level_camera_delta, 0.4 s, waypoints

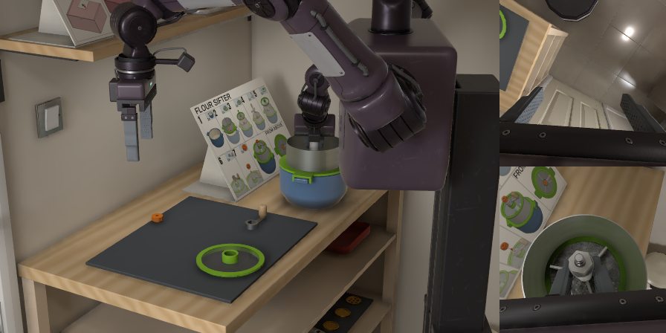R 180 756 2217, 6 77 63, 100 0 -8, 26. L -194 462 1363, 0 100 0, -7 0 -100, 110. Base. Camera 927, 0 35 94, 100 0 0

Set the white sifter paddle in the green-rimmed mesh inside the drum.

R500501500500500500514 L500500501500500500500 B500500500
